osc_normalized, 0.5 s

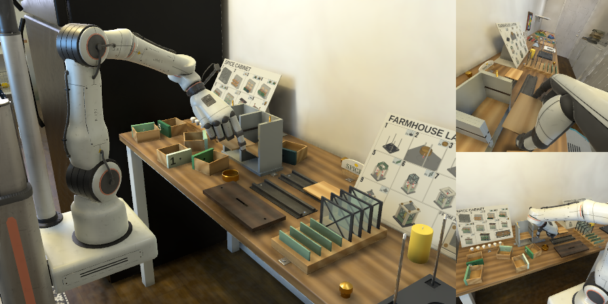R 537 38 135, 35 -3 -94, -6 -100 1, 71, tips 21 4 177, 22 129 178, 9 64 89, -14 61 79, -31 59 72. Base. Camera -219 -1158 694, 48 78 -39, 85 -53 -2

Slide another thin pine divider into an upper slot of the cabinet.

[0.075, 0.097, 0.018, 0.007, -0.004, -0.002, 0.19, 0.000, 0.000, 0.000, 0.000, 0.000, 0.000, 0.000, 0.000, 0.000, 0.000, 0.000, 0.000, 0.000, 0.000, 0.000, 0.000, 0.000, 0.000]
